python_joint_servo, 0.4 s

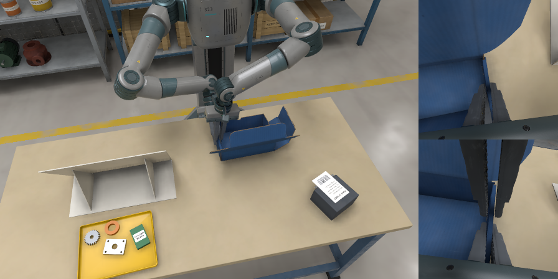R joints 82 29 -117 131 -157 88 -66, 559 -111 31, 67 1 -74, 2 -100 0, 9. L joints 98 3 -111 88 99 -64 83, 577 -109 90, 1 -11 -99, 2 -99 11, 13. Torso joints 698. Base. Camera 1367 -257 1068, -62 9 -78, 18 98 -4
right.servo_j([1.427, 0.511, -2.046, 2.289, -2.742, 1.531, -1.149])
right.gripper.move(0.009)
left.servo_j([1.708, 0.052, -1.936, 1.543, 1.733, -1.110, 1.455])
left.gripper.move(0.013)
torso.move(0.698)
base.move(0.000, 0.000, 0.000)

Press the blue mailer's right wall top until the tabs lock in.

right.servo_j([1.424, 0.512, -2.048, 2.287, -2.747, 1.528, -1.147])
right.gripper.move(0.008)
left.servo_j([1.716, 0.058, -1.910, 1.543, 1.747, -1.142, 1.317])
